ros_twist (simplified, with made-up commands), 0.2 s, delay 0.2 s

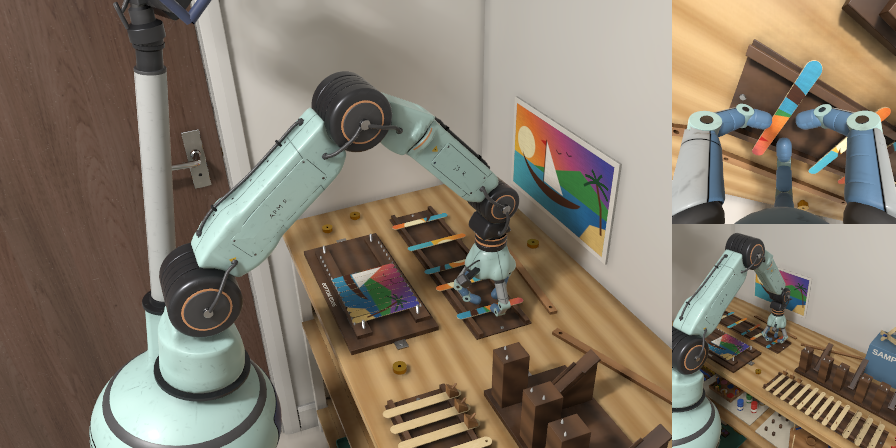R 506 41 803, 0 1 -100, 0 100 1, 30, tips 0 -23 132, 20 12 132, -20 12 132. Base. Camera -3 -901 1691, 19 82 -54, 95 -28 -10

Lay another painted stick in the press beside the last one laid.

twist: {linear: {x: 0.000, y: 0.001, z: -0.009}, angular: {x: 0.00, y: 0.00, z: 0.00}}
gripper: {position: 0.031}
thumb: {thumb_x: 0.000, thumb_y: 0.000, thumb_z: 0.000}
index: {index_x: 0.000, index_y: 0.000, index_z: 0.000}
middle: {middle_x: 0.000, middle_y: 0.000, middle_z: 0.000}
cmd_vel: {linear: {x: 0.000, y: 0.000}, angular: {z: 0.00}}
